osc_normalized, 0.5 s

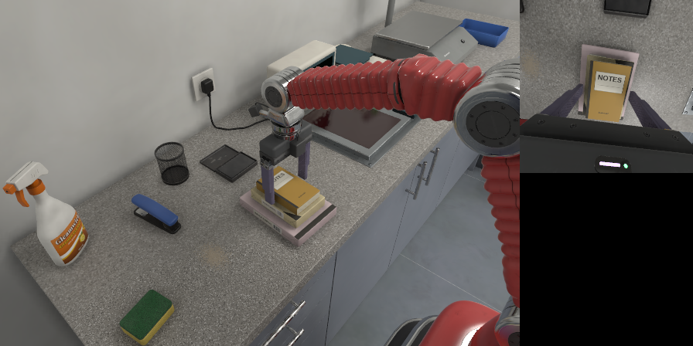R 593 -1 994, 0 0 -100, -5 -100 0, 111. Camera 128 548 1677, 53 -53 -66, -73 -68 -5

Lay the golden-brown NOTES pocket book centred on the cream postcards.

[-0.002, 0.003, 0.459, 0.000, 0.000, 0.000, -1.00]
